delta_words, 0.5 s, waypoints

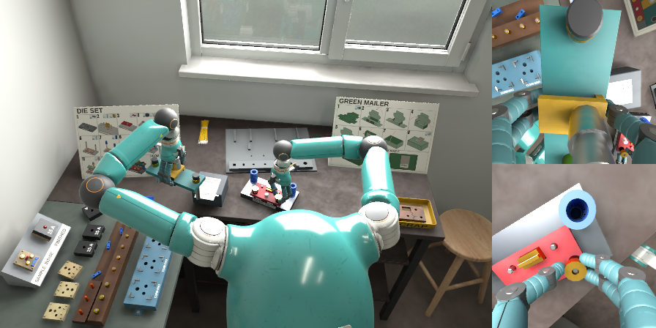R 137 1168 1036, 0 100 0, 62 0 -79, 19, tips 0 -19 146, 12 15 147, -12 20 147. L -236 990 977, 0 100 0, 44 0 90, 65, tips 0 41 145, 12 -41 146, -12 -41 146. Base. Camera 1979, 1 69 72, 100 -1 0

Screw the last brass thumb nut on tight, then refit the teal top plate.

R right 1 up 1 near 2 cw 64 close 17t500517493i500491496m500488496 L up 5 ccw 1 close 15t500454482i500540489m500541487 B501499500
